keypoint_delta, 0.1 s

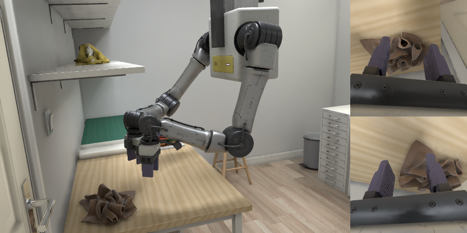R -196 437 1170, -6 100 -1, 70 3 -71, 51. L -114 410 974, -5 100 -2, -21 -3 -98, 55. Base. Camera 576, -1 22 98, 100 6 0

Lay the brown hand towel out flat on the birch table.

R500510493495499490500501509 L500503497490499506503501493
